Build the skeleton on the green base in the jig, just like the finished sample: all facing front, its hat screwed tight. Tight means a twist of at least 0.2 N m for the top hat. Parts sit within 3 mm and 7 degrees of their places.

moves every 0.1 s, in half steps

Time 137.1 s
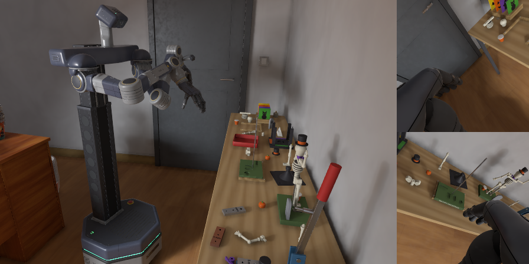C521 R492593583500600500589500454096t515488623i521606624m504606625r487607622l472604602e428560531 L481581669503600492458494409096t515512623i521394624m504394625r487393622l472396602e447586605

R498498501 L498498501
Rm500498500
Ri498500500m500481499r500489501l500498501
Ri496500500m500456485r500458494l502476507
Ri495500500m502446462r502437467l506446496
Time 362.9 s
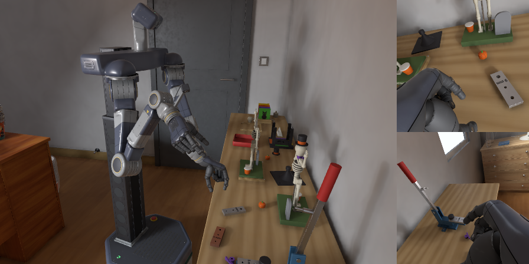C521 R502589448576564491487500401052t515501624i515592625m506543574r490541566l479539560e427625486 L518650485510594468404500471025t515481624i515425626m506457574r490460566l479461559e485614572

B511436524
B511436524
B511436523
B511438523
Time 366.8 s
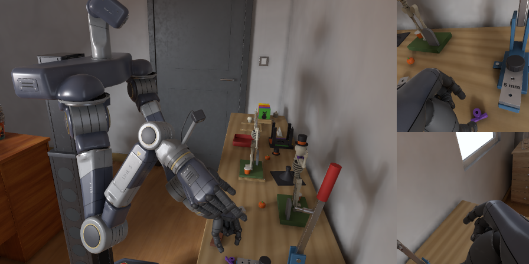C521 R517589377576564509511500401052t515501624i515592625m506543574r490541566l479539560e435625396 L520650411517594470414500450025t515481624i515425626m506457574r490460566l479461559e470611488

L505536491
L505534491499498498500t500495500
R499498503 L503524492t500496499i500505499
L502520495t500499500i500501500
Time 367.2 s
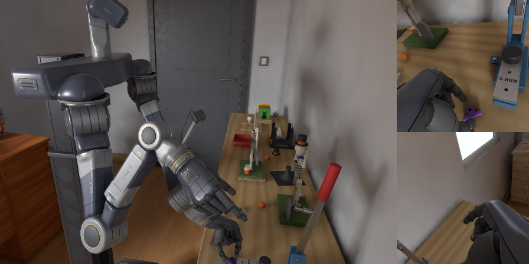C521 R517589377576564509511500401052t515501624i515592625m506543574r490541566l479539560e435625396 L522657408518594471414500449016t515475624i516432626m506457574r490460566l479461559e469609486

L501518497i499500500
L500510500
L498502501
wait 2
Lt499500500
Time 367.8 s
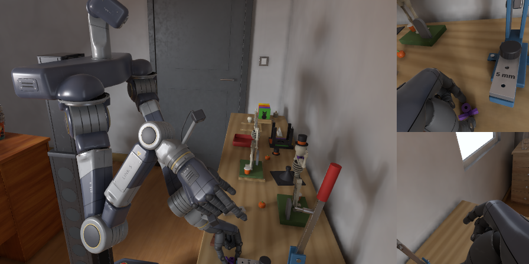C521 R517589377576564509511500401052t515501624i515592625m506543574r490541566l479539560e435624396 L522660408518594470414500449016t515475624i515431626m506457574r490460566l479461559e468609485

Lt499496500i500505500
L499500503i500506500
L500502500t500495500i501506500
Lt500495500i501506500
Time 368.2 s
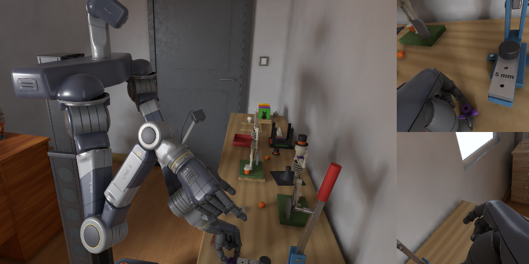C521 R517589377576564509511500401052t515501624i515592625m506543574r490541566l479539560e435624396 L522660407518594470414500449010t515472624i516437626m506457574r490460566l479461559e468608484

Lt500495500i500506500
L500504504t500499499i500503499
Lt500498499m500500499r500500499l500500499
L500504504502500499500m500500498r500500498
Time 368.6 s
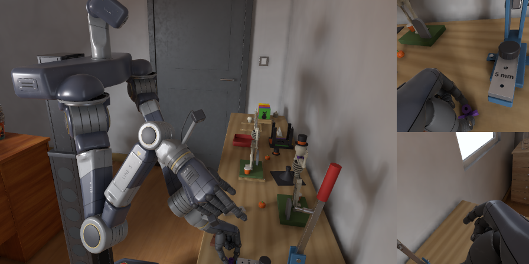C521 R517589377576564509511500401052t515501624i515592625m506543574r490541566l479539560e435625396 L522660407518594470414500449009t515472624i516439625m506456573r490460565l479461559e468608484

Ll500500498
hold
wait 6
L500500504
L500488504
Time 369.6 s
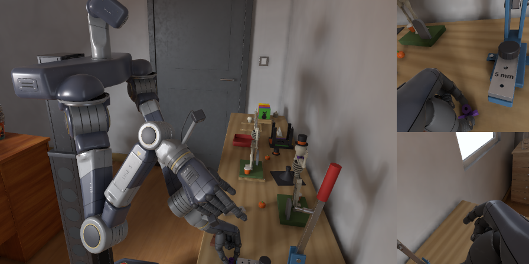C521 R517589377576564509511500401052t515501624i515592625m506543574r490541566l479539560e435625396 L522660407518594471414500449009t515472624i516439625m506456572r490460564l478461557e468608484

L499472503
L498466501
L497470503
R497498503 L497482503
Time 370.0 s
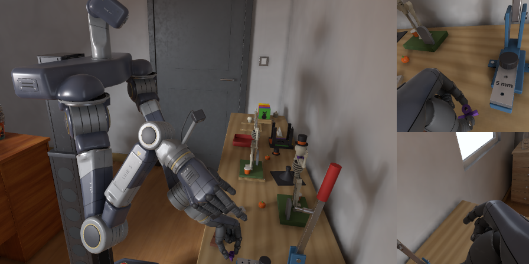C521 R517589377576564509511500401052t515501624i515592625m506543574r490541566l479539560e435624396 L522653407518594471414501449009t515472624i516439625m506456572r490460564l478461557e469608485

L499494503
hold
hold
L506484523500504500500
L514470549500506500500
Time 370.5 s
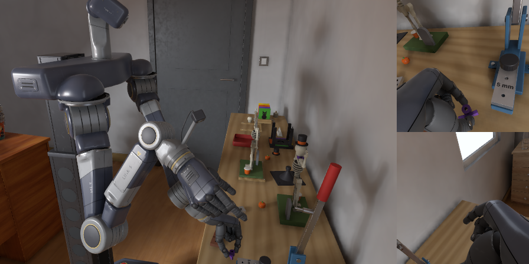C521 R517589377576564509511500401052t515501624i515592625m506543574r490541566l479539560e435625396 L523652409518594471413501450009t515472624i516439625m506456572r490460564l478461557e470610487

L518460569498508501500
L520454577498510501500
L523450580500510500500
L523448580500510500500
